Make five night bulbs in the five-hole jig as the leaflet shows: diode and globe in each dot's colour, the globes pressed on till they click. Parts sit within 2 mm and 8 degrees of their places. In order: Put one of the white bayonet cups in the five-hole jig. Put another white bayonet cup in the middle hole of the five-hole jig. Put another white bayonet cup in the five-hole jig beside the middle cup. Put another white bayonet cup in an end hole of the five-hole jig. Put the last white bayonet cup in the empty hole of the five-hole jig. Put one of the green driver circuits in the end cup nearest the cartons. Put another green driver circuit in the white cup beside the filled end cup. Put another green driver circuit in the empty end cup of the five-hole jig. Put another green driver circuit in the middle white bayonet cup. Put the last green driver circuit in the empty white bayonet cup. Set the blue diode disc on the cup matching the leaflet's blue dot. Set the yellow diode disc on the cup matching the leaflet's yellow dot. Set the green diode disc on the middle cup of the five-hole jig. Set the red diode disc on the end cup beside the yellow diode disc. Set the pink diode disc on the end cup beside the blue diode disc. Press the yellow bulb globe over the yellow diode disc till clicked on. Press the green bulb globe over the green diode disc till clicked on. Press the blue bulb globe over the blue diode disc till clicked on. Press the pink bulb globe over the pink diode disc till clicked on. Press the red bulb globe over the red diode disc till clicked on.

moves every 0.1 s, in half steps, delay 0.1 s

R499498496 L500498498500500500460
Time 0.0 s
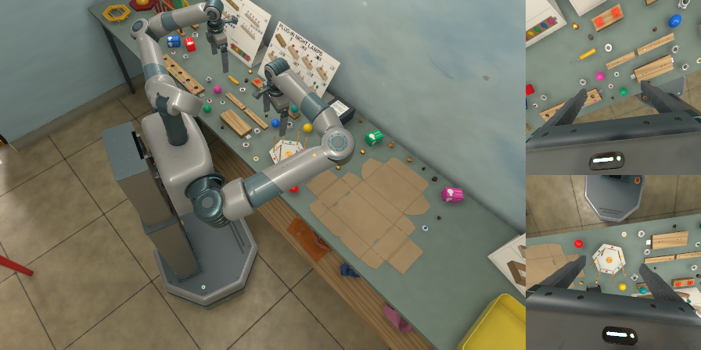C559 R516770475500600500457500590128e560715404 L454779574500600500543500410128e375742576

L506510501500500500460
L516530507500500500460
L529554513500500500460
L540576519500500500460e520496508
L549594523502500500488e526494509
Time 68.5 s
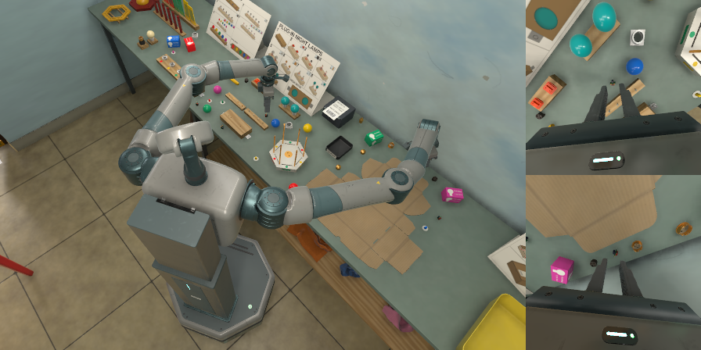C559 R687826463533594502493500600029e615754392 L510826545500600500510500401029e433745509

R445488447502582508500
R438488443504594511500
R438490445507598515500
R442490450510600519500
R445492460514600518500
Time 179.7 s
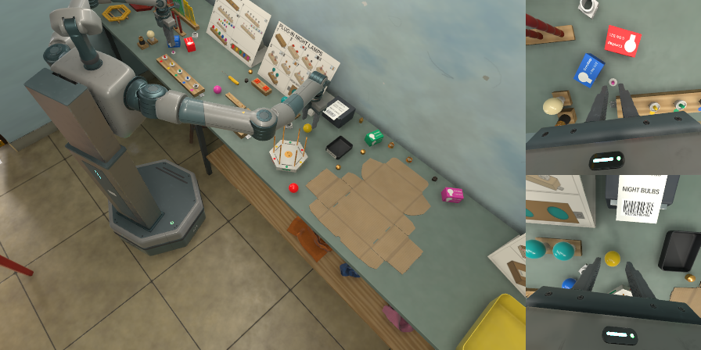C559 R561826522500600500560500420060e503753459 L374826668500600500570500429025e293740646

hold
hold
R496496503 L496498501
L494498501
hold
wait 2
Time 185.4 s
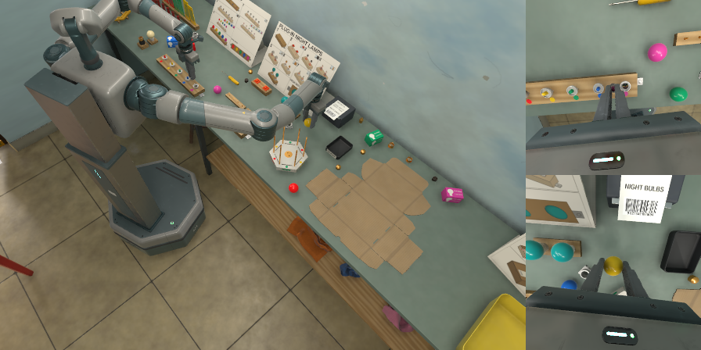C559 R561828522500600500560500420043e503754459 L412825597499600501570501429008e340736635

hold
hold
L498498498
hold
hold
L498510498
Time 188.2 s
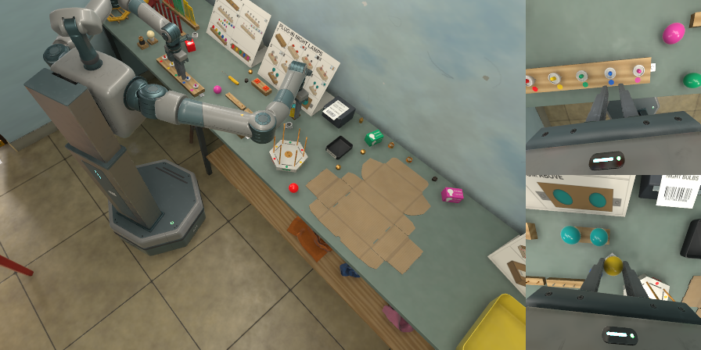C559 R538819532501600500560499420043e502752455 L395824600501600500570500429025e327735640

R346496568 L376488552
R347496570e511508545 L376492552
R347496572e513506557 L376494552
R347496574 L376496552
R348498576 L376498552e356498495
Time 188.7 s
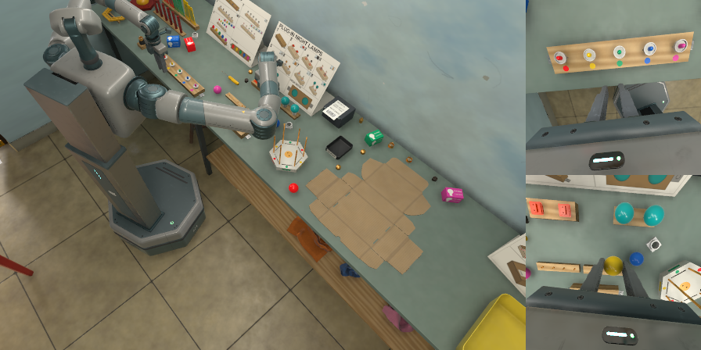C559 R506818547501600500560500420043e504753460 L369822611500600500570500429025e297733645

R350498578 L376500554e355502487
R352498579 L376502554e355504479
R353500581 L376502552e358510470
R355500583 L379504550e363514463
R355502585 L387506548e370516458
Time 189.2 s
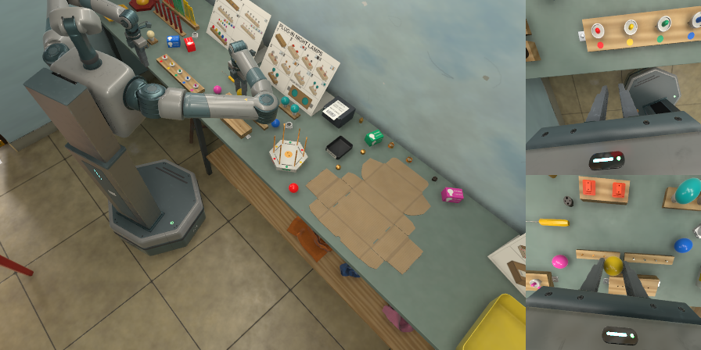C559 R475819564500600500560500420043e506756482 L343823623500600500570500429025e265734642

R358500586 L404504541500500500500e396514459
R361502590 L423504531
R363502592 L452502517
R365504593
R366504595
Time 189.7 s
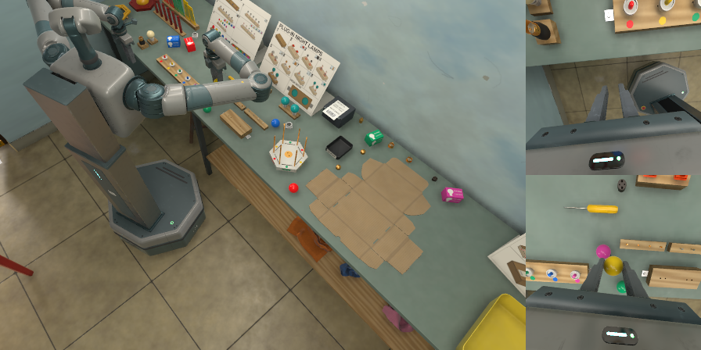C559 R444819583500600499560499420043e500761515 L325824630501600500570499429025e243737633

R368506597
R368506597 L500498498
R368506599
R370506598e396502628
R371506600
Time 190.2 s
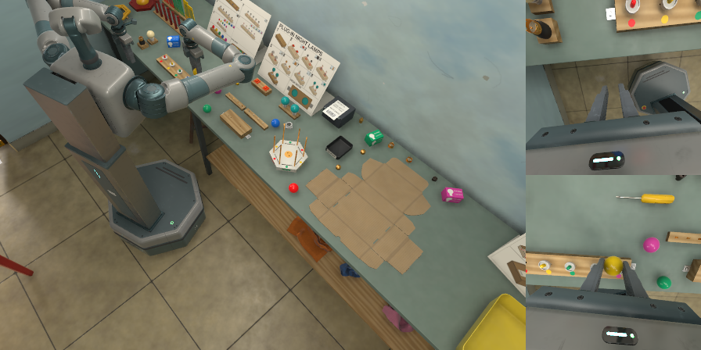C559 R416821604500600499560499420043e482764547 L325824630500600500570500429025e242737633

R373508602
R375508602
R386508595
R398506585
R418504569
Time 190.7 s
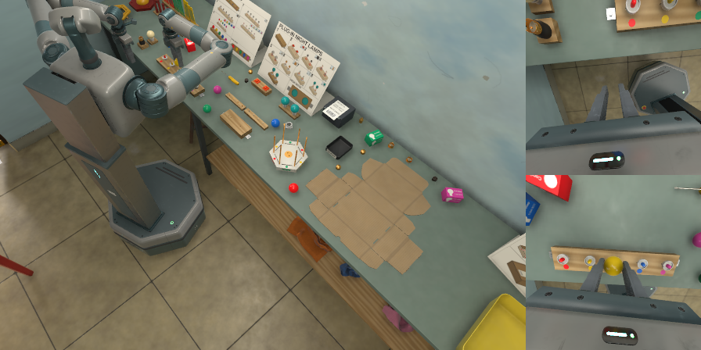C559 R389823625500600498560499420043e456764571 L325824630500600500570500429025e242737633

R437502553
R463500532
hold
hold
R502498500502500500500
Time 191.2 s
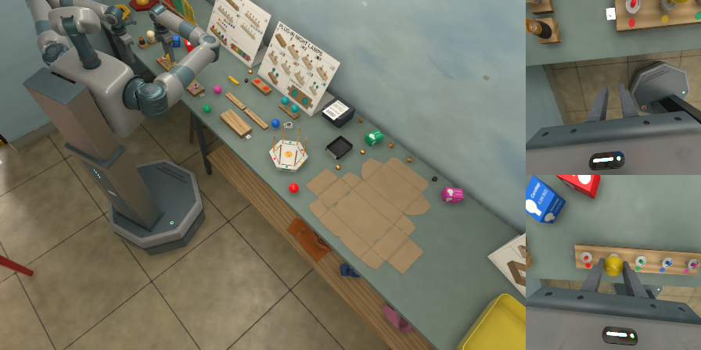C559 R378824634500600500560500420043e442763578 L325824630500600500570500429025e242737633

hold
hold
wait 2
R503498495 L504496497
hold
hold
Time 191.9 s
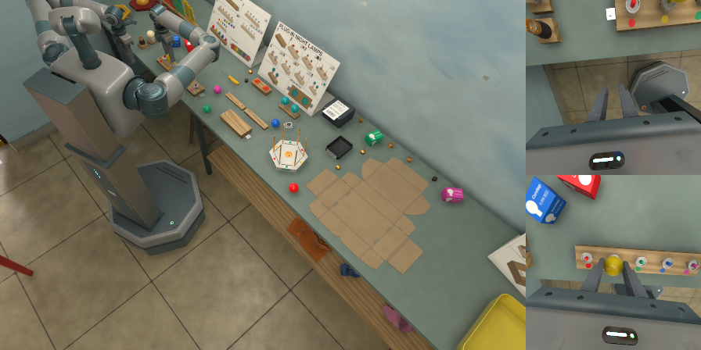C559 R378824634500600500560500420043e442763578 L325824630500600500570500429025e242737633

R501500496
hold
hold
hold
R502512498
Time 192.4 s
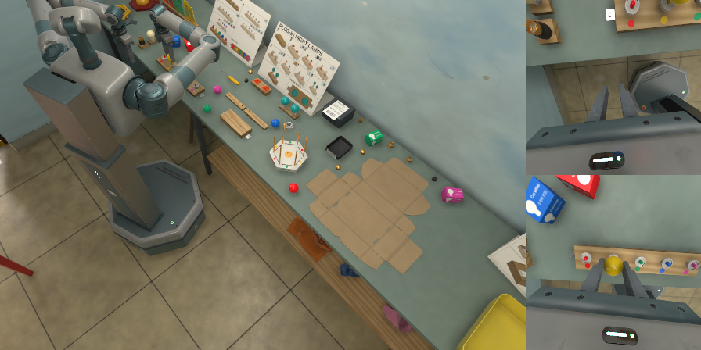C559 R378824634500600500560500420043e443764578 L325824630500600500570500429025e243737633

R502526498
R502532498
R502530498
R502526498
R499522496
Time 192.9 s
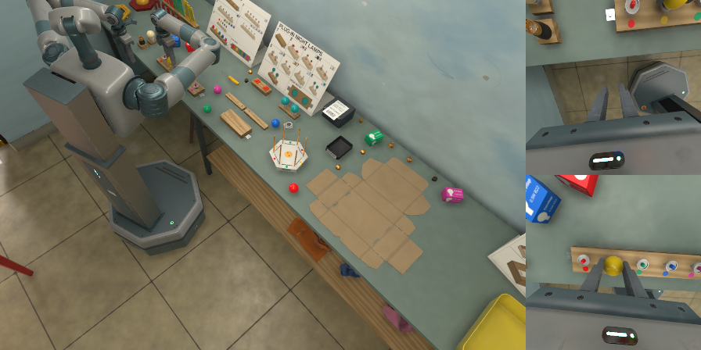C559 R378829634500600500560500420043e442766578 L325824630500600500570500429025e243737633

R500518498
R502520498
R502520498
R502518498
R502508498
R502496498
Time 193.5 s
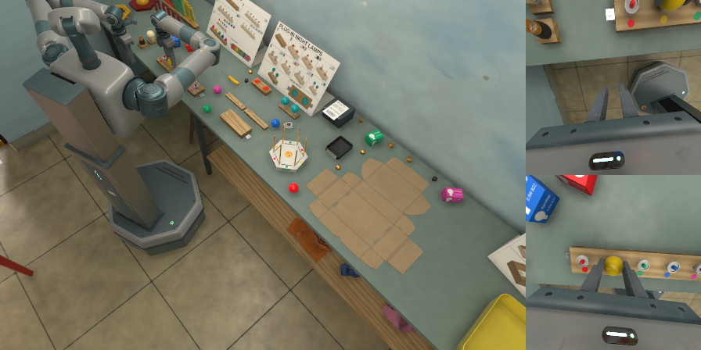C559 R378831634500600500560500420043e442767578 L325824630500600500570500429025e243737633

R502482498
R502468498
R502466498
hold
hold
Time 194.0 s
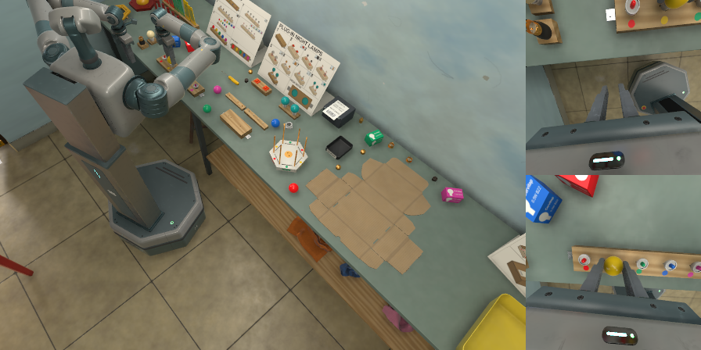C559 R378827634500600500560500420043e443765578 L325824630500600500570500429025e243737633

hold
hold
R499508496
R499518496
R499522496
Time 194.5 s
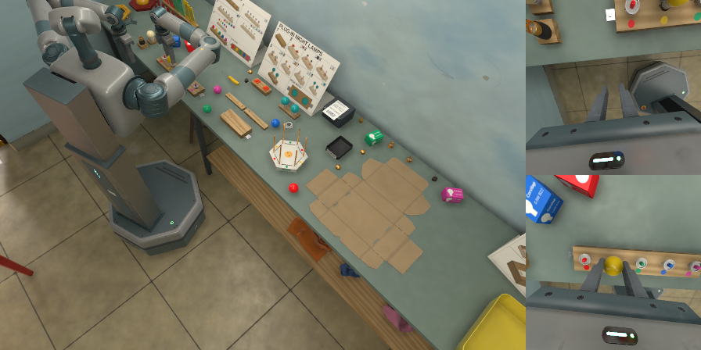C559 R378826634500600500560500420043e443765578 L325824630500600500570500429025e243737633

R500518498
R500510498
R500504498
hold
hold
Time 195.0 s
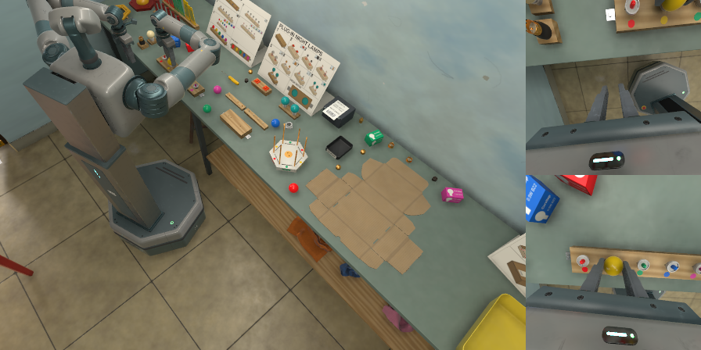C559 R378830634500600500560500420043e442767578 L325824630500600500570500429025e243737633

R502498498500500500517
hold
hold
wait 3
R500474498
R505450493 L505498495500500500534
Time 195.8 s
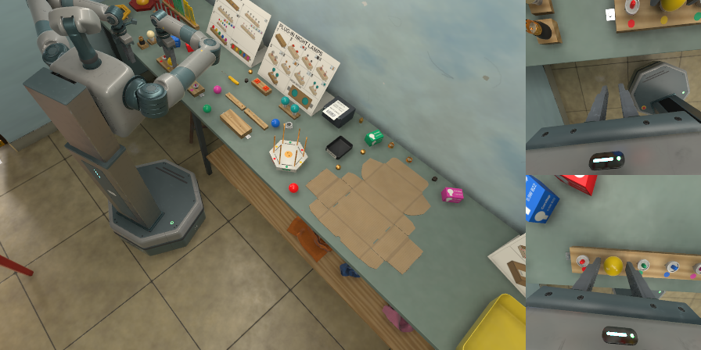C559 R378830634500600500560500420060e442767578 L325824630500600500570500429025e243737633

R524434479500498500500 L521498482
R551438458500496500500 L544496465
R585458435500494500500 L573492445
R610478416500492502500 L595490431e614484543
R626492404498490502500 L607492420e639482543
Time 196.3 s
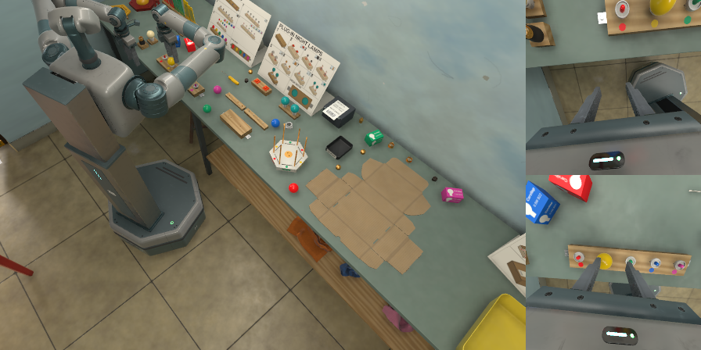C559 R388819627501600501562500422060e456762571 L334823624500600500570500429059e255735639

R630498402498490500500 L610492418
R629500400498490500500 L612492415
R627500400498490498500 L612492415
R627500398498488500500 L614494413
R629500398498488500500 L614496413e665496499
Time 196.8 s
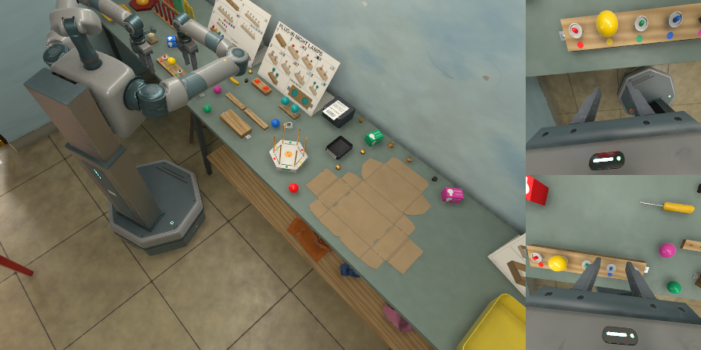C559 R413819609500600501567501426060e477763554 L355822609500600500570500429059e282733645

R629500400498490500500 L614498413
R629502400498490498500 L614498415
R627502400498490498500 L612500415
R625504400498490498500 L612502415
R626504402500490500500 L612502415e640510455
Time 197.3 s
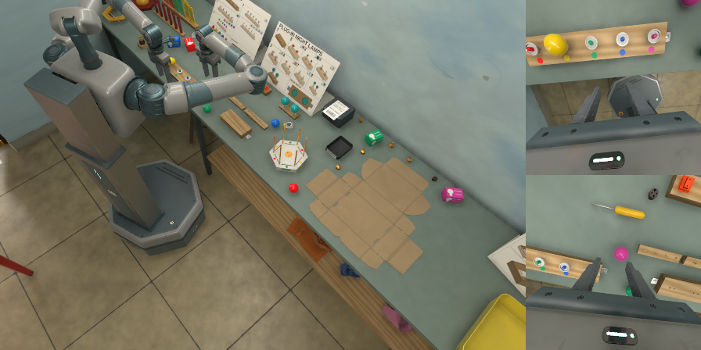C559 R441819588500600501573501432060e496762524 L380822592500600500570501429059e317732643

R626504402500490500500 L612504415e636506445
R626506402500490500500 L612504417
R626506402498490498500e519478354 L612506417
R626506402498490498500 L610508418
R626506404500490498500 L608508418
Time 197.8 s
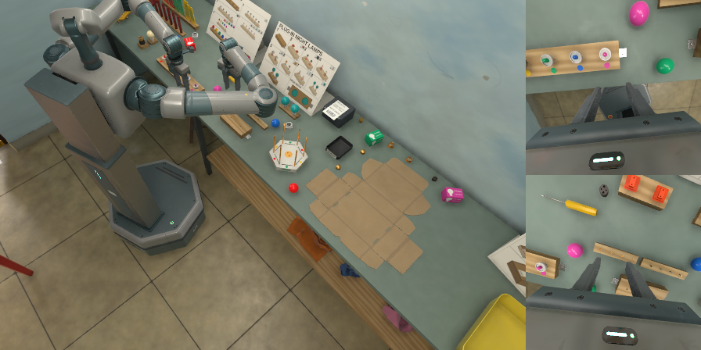C559 R469821568499600501578501438060e505759490 L405823574499600500570501429059e347734631

R626508402500490498500 L605510419
R626510402500490498500 L599508424
R626510402500488498500 L586506437
R622510405500490498500 L566506451
R613510411500490498500 L539504470
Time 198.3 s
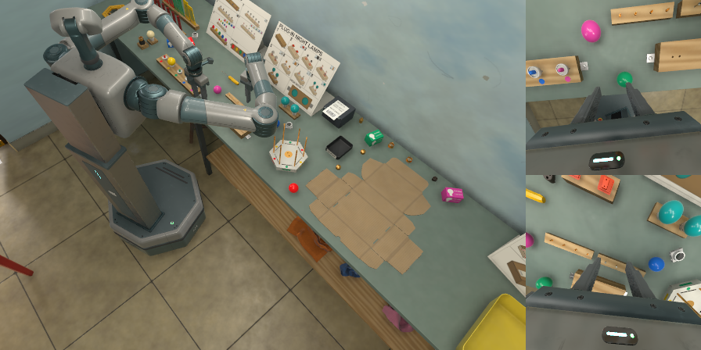C559 R497823547499600500583501444060e504755463 L428825558499600500570501429059e369739615

R601508421500492498500
R583506435500492498500
R564504449 L500498500
R539500468
hold
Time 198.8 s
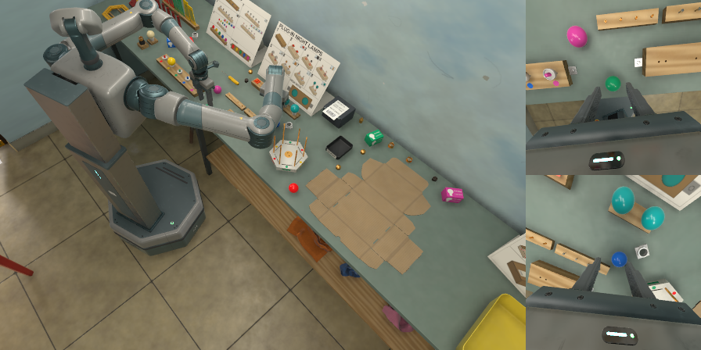C559 R519826532500600500586500449060e501752449 L433826554500600500570500429059e373740611

R503498495
hold
hold
hold
hold
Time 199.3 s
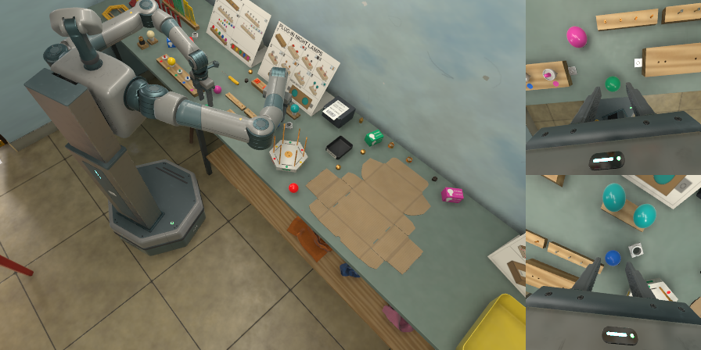C559 R521826530500600500586500449060e500751447 L434826554500600500570500429059e373740611

R494496501 L494498501
hold
hold
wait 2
R498512500500510500500 L498512498
R500528500500520500500 L498528498e505514495
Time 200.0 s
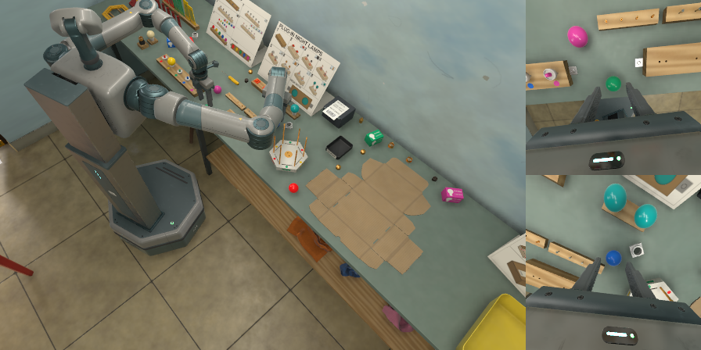C559 R521826530500600500586500449060e500751448 L433826554500600500570500429059e372740611

R500540500500518500500e504506509 L498540498
R500544500 L498544498
R498542498 L498544498
R496542499 L498544498
R498534498 L498534500
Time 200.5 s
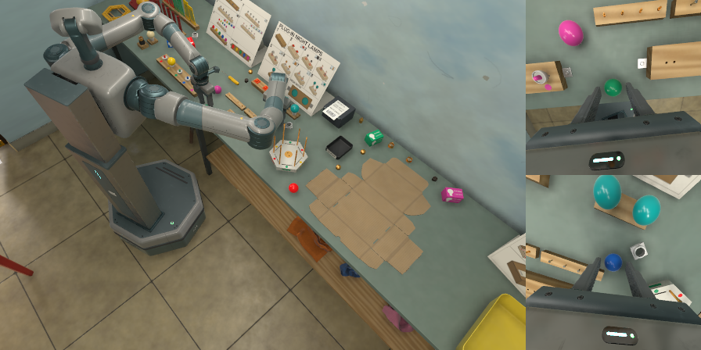C559 R521835530500600500581500442060e501753449 L433835554500600500570500429059e373744611

R498520500 L498522498
R498508500
L498502498
hold
R498498498500502500460 L498498500500500500460
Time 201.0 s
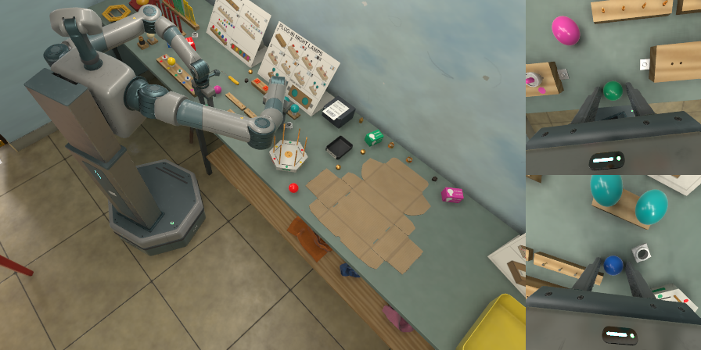C559 R521839530500600500581500442060e501754449 L433839554500600500570500429059e374747610

R498498498500502500460 L498498500500500500460
R498498498500500500460 L498498500500500500460
R498496500500500500490 L498498498500500500490
R498496500500500500490 L498498498500500500490
R498496500500500500490 L498498498500500500490
L498496498
R496492499 L496492499
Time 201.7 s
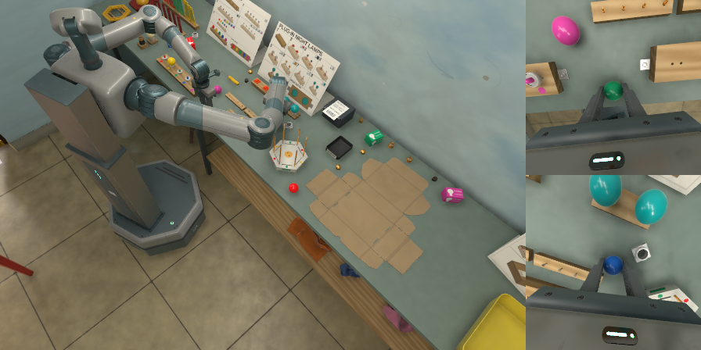C559 R521839530500600500581500441042e501754449 L433839554500600500570500429042e374747610

R496486499 L496486501
R498470498 L498470500
R498454500 L498456500
R498446500 L498448498
R498448498 L496450499
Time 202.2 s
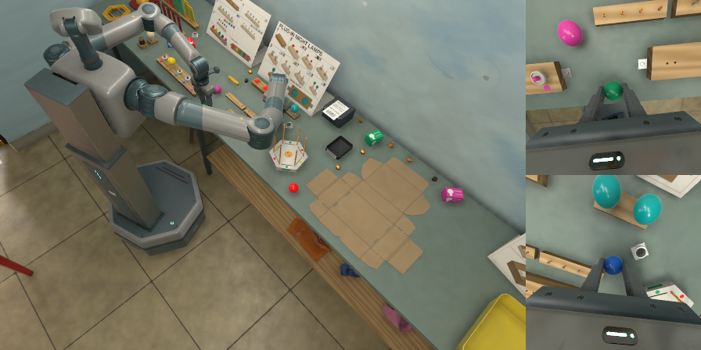C559 R521833530500600500581500441042e501752448 L433833554500600500570500429042e373744611

R498464498 L498464498
hold
hold
hold
L492478510
L482460524
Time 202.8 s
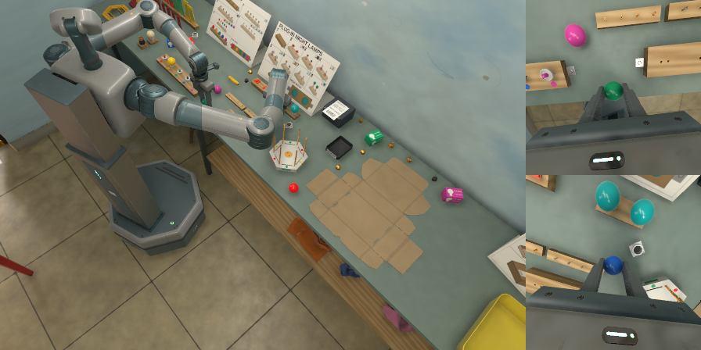C559 R521828530500600500581500441042e500752448 L433828554500600500570500429042e373741611

L464458554e455468543
L445470582
L432484603
L426488612
L424492614
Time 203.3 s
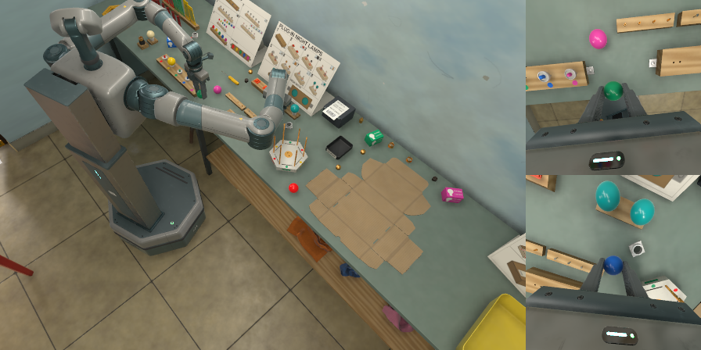C559 R521828530500600500581500441042e500752448 L425822566501600500570499429042e362736621

L424492614
L424496614e396492561
L422498615
L422502615
L424506614
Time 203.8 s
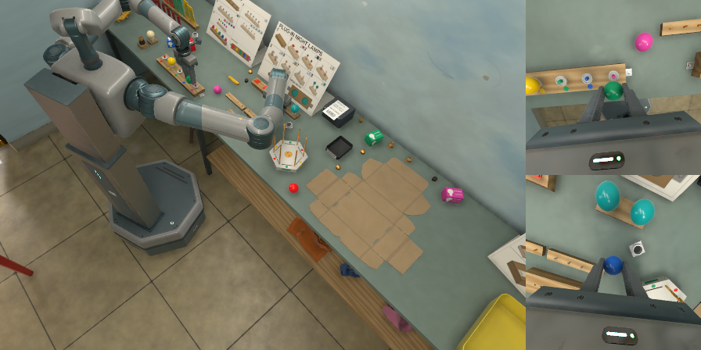C559 R521828530500600500581500441042e500752448 L409821591500600500570499429042e339735636

L425508610
L431510605e404508531
L440510589e423504521
L452508570
L471504542
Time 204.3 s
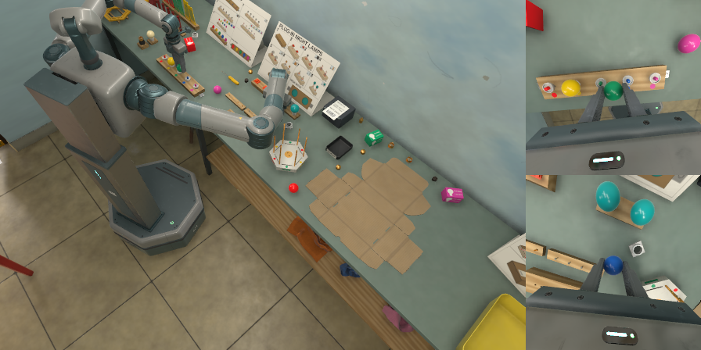C559 R521828530500600500581500441042e500751448 L394823614500600499570499429042e316736643

L485500519
hold
hold
hold
L498514500
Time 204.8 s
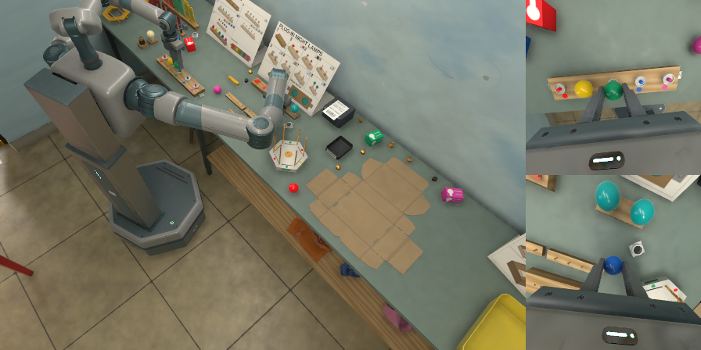C559 R521828530500600500581500441042e500752448 L391824619500600500570500429042e312736644

L498528500
L498534500
L498530500
L498526498
L498522498
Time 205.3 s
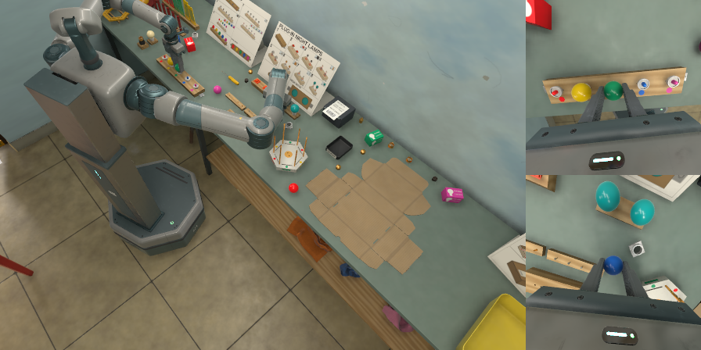C559 R521828530500600500581500441042e500752448 L391830619500600500570500429042e312741645

L498518498
L498520498
L496522499
L496518499
L496508499
L496498499
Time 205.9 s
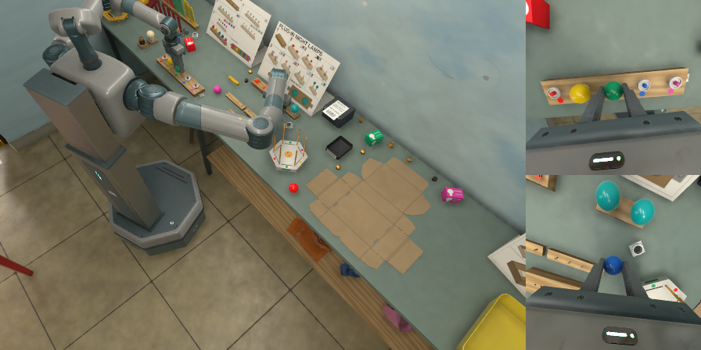C559 R521828530500600500581500441042e500752448 L391830619500600500570500429042e312741645

R498496500 L496482499
L496468499
L498468498
hold
hold
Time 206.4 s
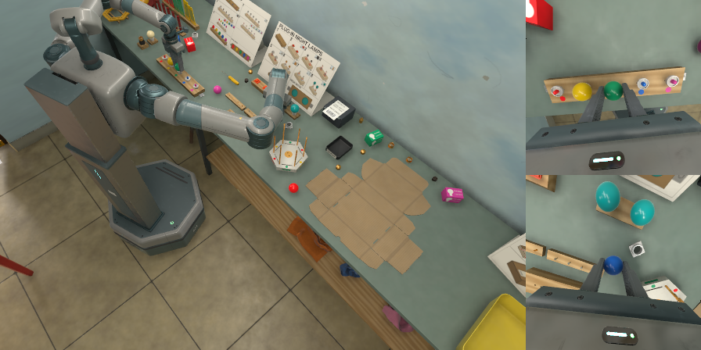C559 R521828530500600500581500441042e500752448 L391827619500600500570500429042e311739645

hold
hold
L498498498
hold
L498504498
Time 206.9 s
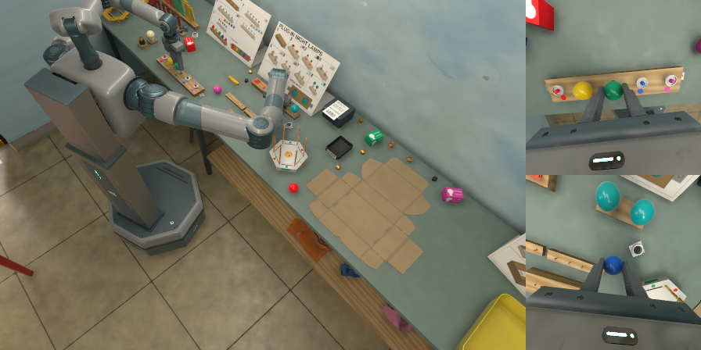C559 R521828530500600500581500441042e500752448 L391826619500600500570500429042e312739645

L498514498e508502498
L498520498e508506498
L498520500e508508498
L496514501e504510499
Re501496504 Le502510500
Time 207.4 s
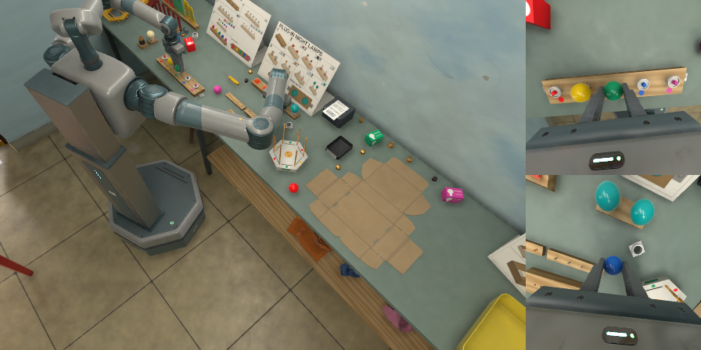C559 R521828530500600500581500441042e500752448 L391830619500600500570500429042e312740644

hold
hold
L498500498
hold
hold
L498498498500500500517
